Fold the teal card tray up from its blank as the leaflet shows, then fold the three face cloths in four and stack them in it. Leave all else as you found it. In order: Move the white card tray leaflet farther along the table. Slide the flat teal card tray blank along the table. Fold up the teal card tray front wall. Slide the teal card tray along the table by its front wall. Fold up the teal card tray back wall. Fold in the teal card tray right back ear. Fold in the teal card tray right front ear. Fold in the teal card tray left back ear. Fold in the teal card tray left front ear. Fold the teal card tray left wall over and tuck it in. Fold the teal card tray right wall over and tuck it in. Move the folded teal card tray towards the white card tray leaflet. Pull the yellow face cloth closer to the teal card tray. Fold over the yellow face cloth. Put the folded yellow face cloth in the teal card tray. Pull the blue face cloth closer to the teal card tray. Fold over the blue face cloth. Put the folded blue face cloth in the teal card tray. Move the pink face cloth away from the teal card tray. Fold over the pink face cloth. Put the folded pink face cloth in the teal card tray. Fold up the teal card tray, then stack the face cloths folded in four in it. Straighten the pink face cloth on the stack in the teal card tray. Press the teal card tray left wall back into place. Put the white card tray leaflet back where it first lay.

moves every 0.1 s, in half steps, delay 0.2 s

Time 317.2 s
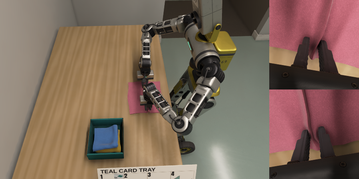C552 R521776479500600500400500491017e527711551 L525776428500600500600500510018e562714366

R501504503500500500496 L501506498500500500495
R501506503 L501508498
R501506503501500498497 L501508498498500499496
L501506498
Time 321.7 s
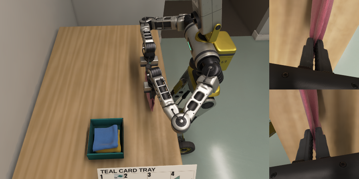C552 R526743479500600500400500491007e522698551 L530743428501600500600499510005e557703363

hold
hold
hold
hold
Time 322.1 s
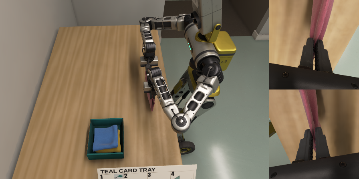C552 R525743479500600500400500491007e522698551 L530743428501600500600499510005e557703363

hold
hold
hold
hold
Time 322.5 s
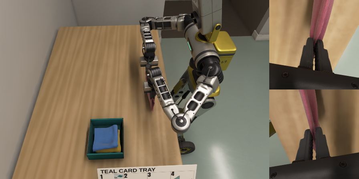C552 R525743479500600500400500491007e522698551 L530743428501600500600499510005e557703363

hold
hold
hold
hold
hold
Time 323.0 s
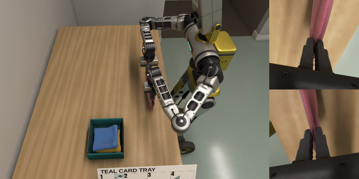C552 R525743479500600500400500491007e522698551 L530743428501600500600499510005e557703363

hold
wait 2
R493502501 L494502499
R484506501501500498500 L485506499498502499500
R478512501502500496500 L478510501499502497500
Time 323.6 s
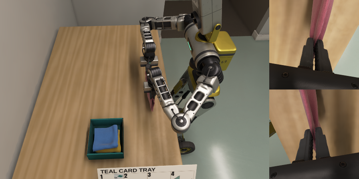C552 R525743479500600500400500491007e522698551 L530743428501600500600499510005e557703363

R473516501503500495500 L474514499500500496500
R471520500501500494500 L470522497499500493500
R470526499500500491500 L470526499500500491500
R469528501501500489500 L470528499501500489500
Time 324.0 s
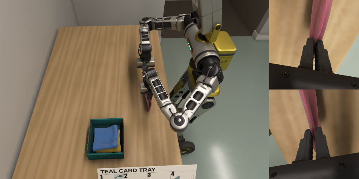C552 R519746479504600501400504491007e522699551 L524746428504600500600496509005e555704366

R469526501502500487500 L470528499500500487500
R470526499500500487500 L469526496500500487500
R470528499500500487500 L469526496500500487500
R470528499500500487500 L470528499499500488500
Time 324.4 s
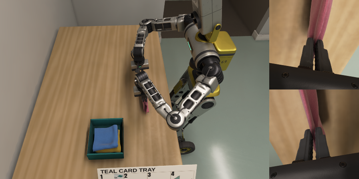C552 R512752479514599501401514492007e523701548 L517752428514599500599486509005e552706370

R470528499502498487500 L470528499501500489500
R470528499501498489500 L470528497501500489500
R471528500501500489500 L470528497501500489500
R471528502502500487500 L470528499499500488500
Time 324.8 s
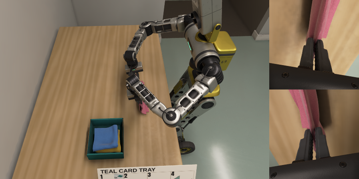C552 R506758479523597502403523491007e522703544 L511758427523597501597477509005e548708375

R470528499502500487500 L470528497499500488500
R470528499500500487500 L470528497500502487500
R470526499500500487500 L470526497500500487500
R469526501501500485500 L470526499500500487500
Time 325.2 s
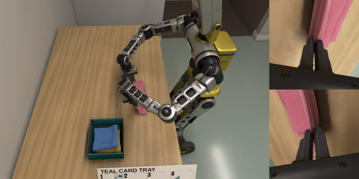C552 R499765478533595502406533491007e522705537 L504764427532595502594468508005e543710382

R469526501502500486500 L470526499500500487500
R473524501501500489500 L472522498499500488500
R478520501500500491500 L479518497500500491500
R485514499501500494500 L486514498499500493500
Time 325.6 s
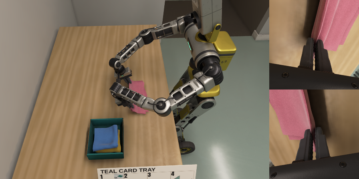C552 R493770478542591502410542492007e522706525 L498770427542591502590458508005e538710392

R489508499502500496500 L488510497
R493504501 L494504499
hold
hold
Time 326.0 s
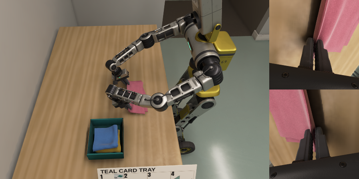C552 R490772478546589502411546492007e523705516 L495772426545589502589455509005e536710397

hold
R497494501499498502533 L496496498500500500534
R496490500500498504500 L492492498499500502500
R492484498500500504500 L489486499500502504500
R490480498499500506500 L491482500501502507500
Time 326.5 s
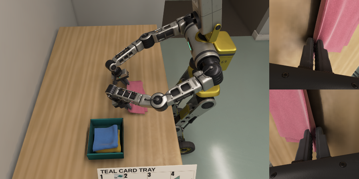C552 R490771478544590503411544491036e522705518 L495771426544590502589456509031e536709397

R492480498499500511500 L492480498500500509500
R498482499499500511500 L496480500499500511500
R500482500499500511500e493488534 L497482501499500511500
R498482499499500511500 L500484500499500511500
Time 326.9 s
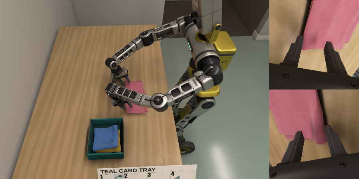C552 R488767478538592502408538491040e521703523 L493767426539592502592461508039e536708394

R500484500499500511500 L500484500499500511500e507490475
R502486501499500511500 L502486501499500511500
R502486501499500511500 L504486500501500512500
R504488500499500511500 L506490501502500510500
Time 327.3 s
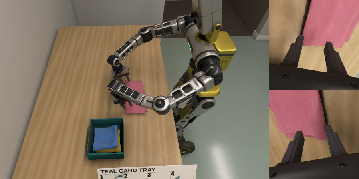C552 R488764478530595502405530491040e520701530 L493764426531595501595469508039e538706388

R507490499500500509500 L506492501500500509500
R509494500499500506500 L506494501499500506500
R506498501500500504500 L507496499500500504500
R504500502500500504500
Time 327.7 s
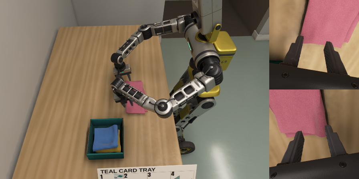C552 R489761478523597502403523491040e520700535 L494761426523597501597477508039e540706384

L503500499499500502500
hold
hold
R501500498
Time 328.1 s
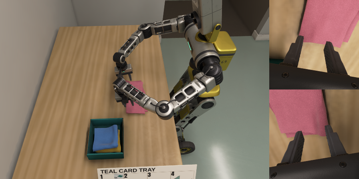C552 R490761478520598501403520491040e520700536 L495761426521598501597479508039e541706383

R502498501 L499500502500498500531
R502496510 L500500504500494500500
R502494519499502502500 L501500507499490502500
R503492530501504503500 L502500510496484503500
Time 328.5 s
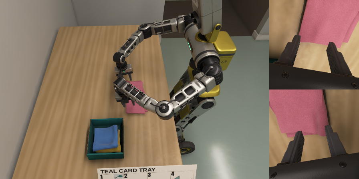C552 R490761479520598502403520491040e520700537 L495761426521598501597479511070e541706383

R507490541501504503500 L503500512496478503500
R508488548500504504500 L504502515496474503500
R508488553500506504500 L505502518496470505500
R510488553500506504500 L505500518496470505500
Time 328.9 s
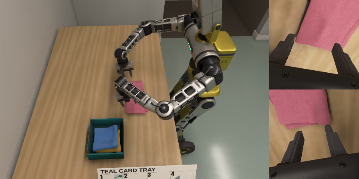C552 R492758487517598501402517494040e522700547 L495761429519598502595481526070e541707383

R513488552500504504500 L505500518496470505500
R513488552500504504500 L505502518496470505500
R514488555501506503500e520486551 L506502516496470505500
R515488553501506503500 L506502516496470505500
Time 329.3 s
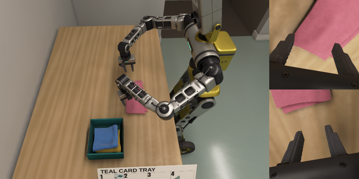C552 R494756499513599500401513498040e526699560 L496761433515599502586486548070e542709384

R515488553500506504500 L505502518496470505500
R515490553500506504500 L505500518496470505500
R515490552502506505500 L507500519496472505500
R517490552503508504500 L508502517496472503500
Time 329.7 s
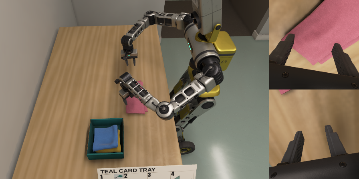C552 R497753511510599500401510503040e532696571 L498762437511599502573491568070e542711385

R517492552501508503500 L508504517496470503500
R517492552499508502500 L507504519496470503500e500504504
R520492551501510503500 L507506519498470504500e500504504
R522492552501510503500 L507506519498470504500
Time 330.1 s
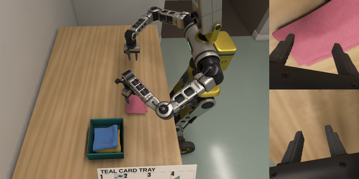C552 R501751523507600500401507509040e539694581 L499762441508600501556495583070e542712386

R522492552501510503500 L509508518498470504500
R523492550501510503500 L508510519498470504500
R523492549501508503500 L508512519498470504500
R523492549499508502500 L509512518498470504500
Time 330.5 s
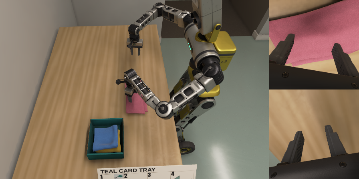C552 R505749535504600500401504517040e549691590 L501764445505600501535497594070e543715388

R524492551499510502500 L509514518501470503500
R525494550501510503500 L508514519500470504500
R526494548501508503500 L510514520498470504500
R523494544501508503500 L509514518499474502500
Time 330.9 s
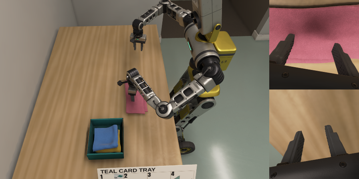C552 R511748546502600500403502523040e560688597 L503767449502600501512498599070e544718390

R519496535501508503500 L507512512499478502500
R515498525 L505508509499484502500
R509498518500502500500 L504506506499490502500
R505498509
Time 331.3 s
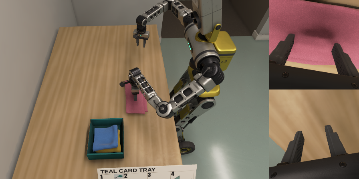C552 R515747554500600500404500528040e569685601 L504770452500600501495499600070e544721393

hold
hold
L500510500
L500520500
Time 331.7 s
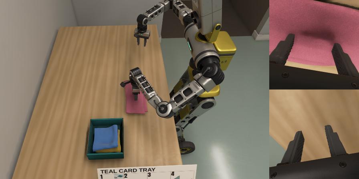C552 R516746555500600500404500529040e570685601 L505770453500600500493500600070e545721393

L502526501
L499524502
L499512502
hold
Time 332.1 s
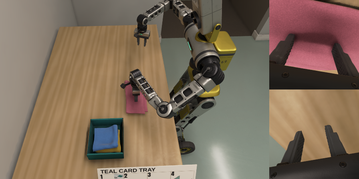C552 R516746555500600500404500529040e570685601 L505774453500600500493500600070e545723393

L500506500
hold
L500504500498500499490
L500506500498500499490
L500506500500500500490
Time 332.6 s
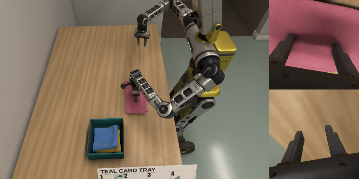C552 R516746555500600500404500529040e570685601 L505775453500600500493500600069e545723394

L501506498501500498490
L501506498501500498490
L501506498500500500490
L501506498500500500490
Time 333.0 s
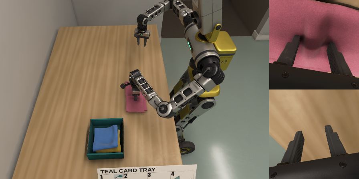C552 R516746555500600500404500529040e570685601 L505775453500600500493500600050e545723394

L503506499498500499490
L503506499498500499490
L503508499500500500490
L501508498501500498490
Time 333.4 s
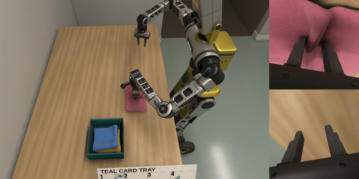C552 R516746555500600500404500529040e570685601 L505775453500600500493500600031e545723394

L501506498499500497490
L501506498498500499490
L503506499500500500492
L503508499500500500492
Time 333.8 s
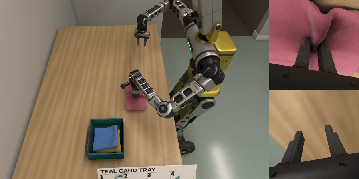C552 R516746555500600500404500529040e570685601 L504775453500600500493500600015e545723394

L503508499498500499494
L503508499499500497494
L501508498499500497495
hold
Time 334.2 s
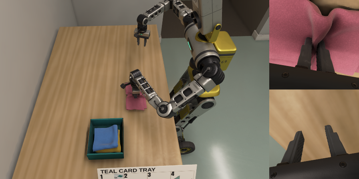C552 R516746555500600500404500529040e570685601 L504775453500600500494500600010e545723394

L503506499
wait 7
L501508498
hold
hold
L501492498500500500500
L501480498
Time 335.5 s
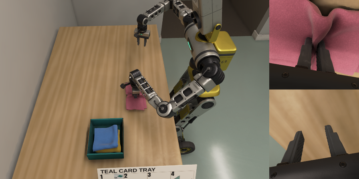C552 R516746555500600500404500529040e570685601 L504775453500600500494500600010e545723394

L501466498
L501448498
L499436497
L497432496500502500500
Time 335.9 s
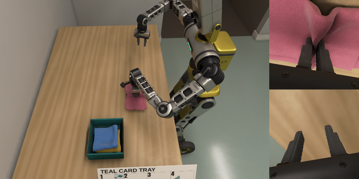C552 R516746555500600500404500529040e570685601 L505769453500600500494500600009e544721393

L494430495e476454489
L490430493e471436482
L485432489499500502500e474430481
L483434485e480432482
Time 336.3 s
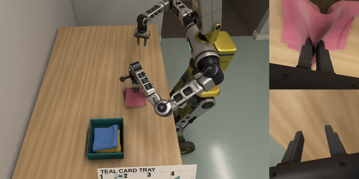C552 R516746555500600500404500529040e570685601 L504754452500600500494500600009e539711391

L476438480e486438482
L470444475499500502500e490442484
L465450466e494452484
L462458458499500502500e498464486
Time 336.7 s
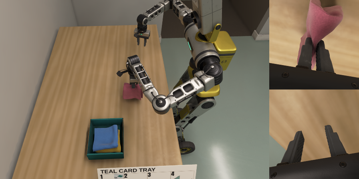C552 R516746555500600500404500529040e570684601 L499739448499600499494500600009e536697387

L458466454496500503500
R500500500 L457470451
L458476449498500504500
L457480446498500504500
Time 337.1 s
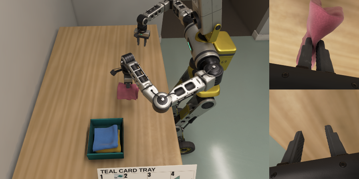C552 R516746555500600500404500529040e570685601 L491731438497600498494502600009e536690384

L458482443496500503500
L461486442494500504500
L462490440494500504500
L463490438494500504500
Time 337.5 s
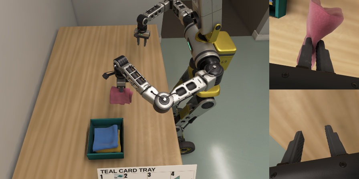C552 R516746555500600500404500529040e570685601 L482726426495600496494504600009e537687381

L465490439496498505500
L466492440496500505500
L471494444494500504500
L478498452494500504500
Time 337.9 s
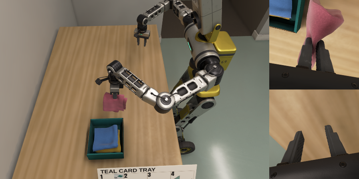C552 R516746555500600500404500529040e570685601 L474724412493599492493507600009e538685379

L484500464
L489500477
L495500491
L499500497
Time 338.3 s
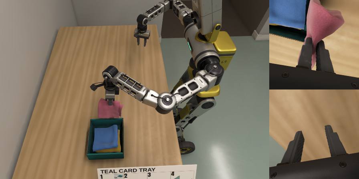C552 R516746555500600500404500529040e570685601 L469724403491599489494510599009e538684378

hold
L500500500
hold
hold
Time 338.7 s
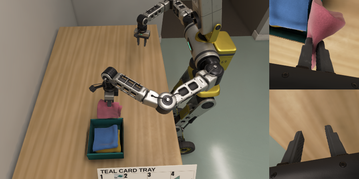C552 R516746555500600500404500529040e570685601 L469724402491599489494510599009e538684378

hold
hold
hold
hold
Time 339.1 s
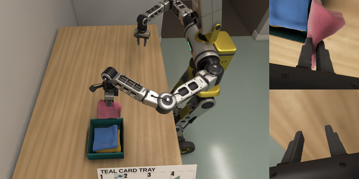C552 R516746555500600500404500529040e570685601 L469724402491599489494510599009e538684378

hold
hold
hold
hold
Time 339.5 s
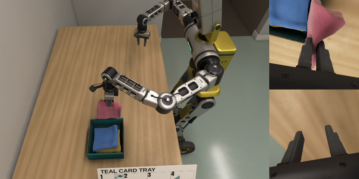C552 R516746555500600500404500529040e570685601 L469724402491599489494510599009e538684378

hold
hold
L497500505
L495500511504500502500
L492502516505500503500
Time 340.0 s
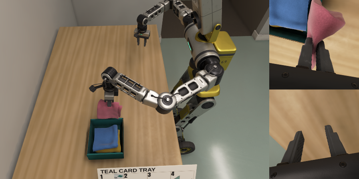C552 R516746555500600500404500529040e570685601 L469724402491599489494510599009e538684379

L492506521508500502500
L489508524510502502500
L489508524512502503500e498504504
L489510524512502503500e498502504
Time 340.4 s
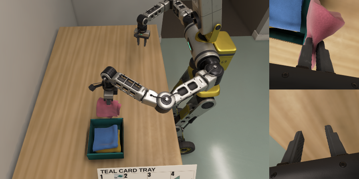C552 R516746555500600500404500529040e570685601 L467725407489599495494504600009e537685380

L489512519513502502500
L490516517513502502500
L491520515512502503500
L491522515514502504500
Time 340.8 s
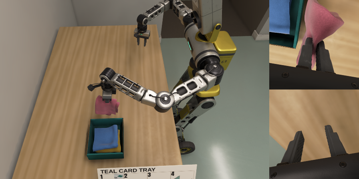C552 R516746555500600500404500529040e570684601 L464728411487599504495495600009e537687381

L491524514514500502500
L493528510513500502500
L493526506512502503500
L494526499512502503500
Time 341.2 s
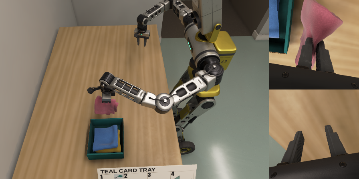C552 R516746555500600500404500529040e570684601 L462733414485598514496485599009e537690381

L494528490513502502500
L494528484513502502500
L496524480510502502500
L499520479510502502500
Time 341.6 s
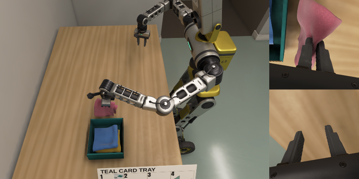C552 R516746555500600500404500529040e570684601 L461739412484596523498476597008e539694380

L500518476508502502500
L500516471507500503500
L501512470507500503500
L501510470506502501500
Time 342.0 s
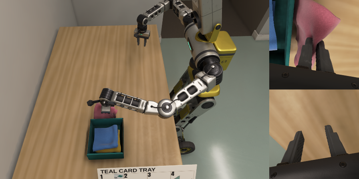C552 R516746555500600500404500529040e570684601 L461743407482594529500471596008e541697378

L499508469506502501500
L501510470505500503500
L502510468504500502500
L502510468504500502500
